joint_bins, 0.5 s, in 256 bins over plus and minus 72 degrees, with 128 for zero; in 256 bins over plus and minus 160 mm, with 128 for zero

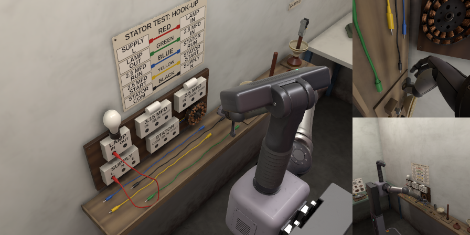R joints 113 69 27 95 20 39 -127, 506 -464 56, 7 -65 -76, 99 16 -5, 8, tips 14 25 90, 15 55 92, 5 36 62, -8 34 55. Torso joints 823. Base. Camera -167 515 1181, 52 -50 -70, -70 -71 -1

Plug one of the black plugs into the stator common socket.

122 124 130 122 128 128 134 26 128 128 128 128 128 128 128 128 128 128 128 128 128 128 128 128
